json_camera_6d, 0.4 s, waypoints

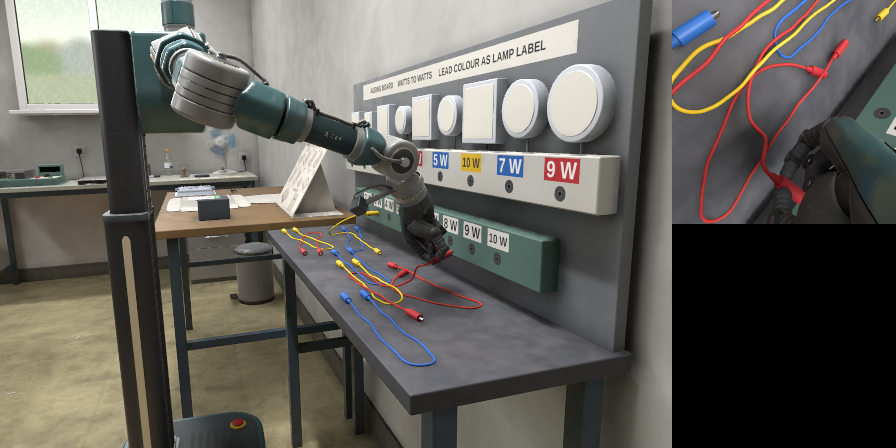R 202 69 916, 65 74 -15, -13 30 95, 0, tips 17 36 106, 19 57 108, 7 45 62, -10 43 55, -22 42 51. Base. Camera 1085, -3 -98 -18
{"arm": {"position": [0.202, 0.069, 0.916], "rotation": [-0.746, 0.599, -0.290, -0.127, 0.300, 0.945], "gripper": 0.000, "thumb": [0.017, 0.036, 0.106], "index": [0.019, 0.057, 0.108], "middle": [0.007, 0.045, 0.062], "ring": [-0.010, 0.043, 0.055], "little": [-0.022, 0.042, 0.051]}, "base": [0.000, 0.000, 0.000]}

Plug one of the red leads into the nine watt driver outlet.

{"arm": {"position": [0.217, 0.067, 0.921], "rotation": [-0.695, 0.595, -0.404, -0.232, 0.346, 0.909], "gripper": 0.000, "thumb": [0.019, 0.046, 0.101], "index": [0.021, 0.046, 0.102], "middle": [0.007, 0.045, 0.062], "ring": [-0.011, 0.043, 0.056], "little": [-0.021, 0.042, 0.051]}, "base": [0.000, 0.000, 0.000]}
